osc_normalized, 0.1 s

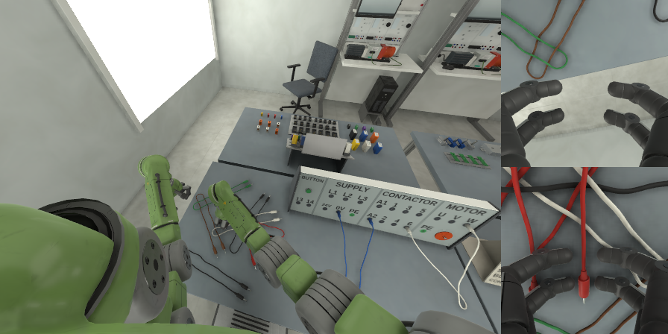R 402 217 847, 0 0 -100, -98 21 0, 24, tips 18 -19 130, 18 21 130, -18 19 130, -18 -19 130. L 372 422 974, 0 0 -100, -97 26 0, 46, tips 18 31 130, 18 -31 131, -18 -31 131, -18 31 131. Base. Head 14 50. Camera 106 21 1655, 62 16 -77, 25 -97 0

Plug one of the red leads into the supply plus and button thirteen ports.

[0.000, 0.000, 0.000, 0.000, 0.000, 0.000, 0.77, 0.000, -0.046, -0.006, 0.000, 0.039, -0.013, 0.000, 0.037, -0.012, 0.000, -0.032, -0.012, 0.000, 0.000, 0.000, 0.000, 0.000, 0.000, 0.26, 0.000, 0.000, 0.000, 0.000, 0.000, 0.000, 0.000, 0.000, 0.000, 0.000, 0.000, 0.000, 0.000, 0.000, 0.000, 0.000, 0.000]
